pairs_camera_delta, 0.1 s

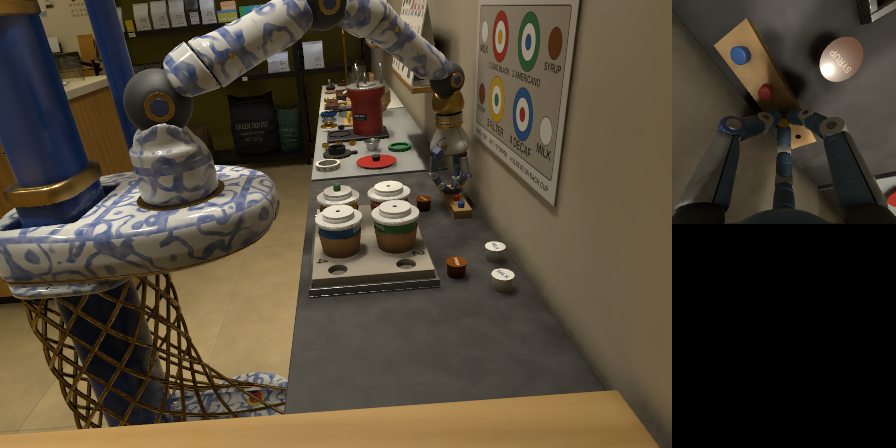R 279 -88 1095, 16 89 42, -51 -29 81, 10, tips 0 -12 146, 11 6 147, -12 7 146. Base. Camera 453, -9 -90 -43

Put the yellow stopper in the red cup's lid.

position x=-1 y=-11 z=-5 grip=-10 thumb thumb_x=+0 thumb_y=+7 thumb_z=-4 index index_x=-10 index_y=-6 index_z=-6 middle middle_x=+9 middle_y=-5 middle_z=-5 | base forward=+0 left=+0 turn_left=+0.0
